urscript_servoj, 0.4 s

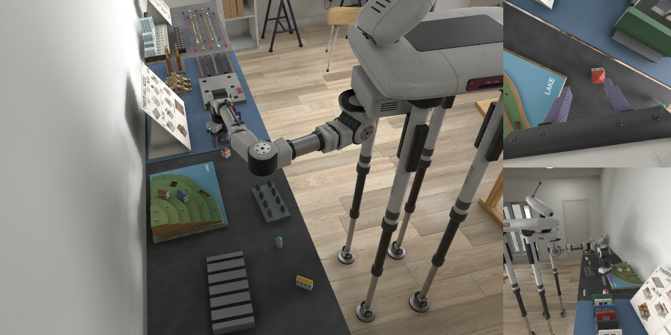R joints -26 92 85 102 -87 -87 -32, 726 -236 99, 12 -10 -99, -70 -72 -1, 54. Torso joints 598. Base. Camera 637 1021 1084, -2 -74 -68, -99 10 -8
servoj([-0.4523, 1.5974, 1.4875, 1.7782, -1.5215, -1.5249, -0.5554])
rq_move(130)
set_torso([0.598])
set_base([0.000, 0.000, 0.0000])

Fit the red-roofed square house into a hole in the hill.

servoj([-0.4141, 1.5984, 1.5084, 1.7706, -1.5491, -1.5042, -0.4750])
set_torso([0.594])
